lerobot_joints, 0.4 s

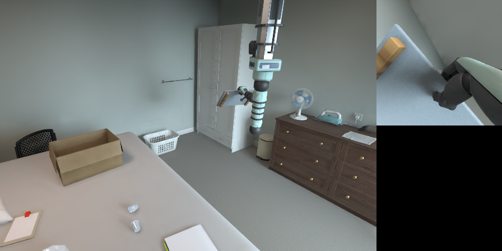R joints 21 -1 139 -38 -28 14, 490 9 469, 91 6 -42, 39 28 88, 6, tips 16 36 122, 21 59 125, 5 57 124, -11 55 121, -30 57 109. Torso joints 408. Base. Camera -1514 650 918, 93 -6 -37, -6 -100 0
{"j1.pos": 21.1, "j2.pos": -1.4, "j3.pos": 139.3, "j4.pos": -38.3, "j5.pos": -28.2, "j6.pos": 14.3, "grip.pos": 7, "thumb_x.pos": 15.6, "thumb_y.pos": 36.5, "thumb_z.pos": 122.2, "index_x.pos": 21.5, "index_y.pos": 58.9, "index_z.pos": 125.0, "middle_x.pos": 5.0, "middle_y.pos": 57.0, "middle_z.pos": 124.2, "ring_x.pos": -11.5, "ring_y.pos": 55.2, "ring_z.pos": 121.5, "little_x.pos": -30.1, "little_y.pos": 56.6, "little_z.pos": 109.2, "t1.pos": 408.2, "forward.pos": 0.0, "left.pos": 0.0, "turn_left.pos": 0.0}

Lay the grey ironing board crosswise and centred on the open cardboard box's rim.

{"j1.pos": 20.3, "j2.pos": -2.1, "j3.pos": 138.7, "j4.pos": -36.3, "j5.pos": -26.1, "j6.pos": 12.6, "grip.pos": 0, "thumb_x.pos": 11.8, "thumb_y.pos": 55.5, "thumb_z.pos": 115.2, "index_x.pos": 20.5, "index_y.pos": 41.0, "index_z.pos": 116.3, "middle_x.pos": 5.0, "middle_y.pos": 49.0, "middle_z.pos": 119.4, "ring_x.pos": -11.5, "ring_y.pos": 50.5, "ring_z.pos": 119.3, "little_x.pos": -28.1, "little_y.pos": 53.6, "little_z.pos": 108.2, "t1.pos": 408.5, "forward.pos": 14.6, "left.pos": 21.3, "turn_left.pos": 2.4}
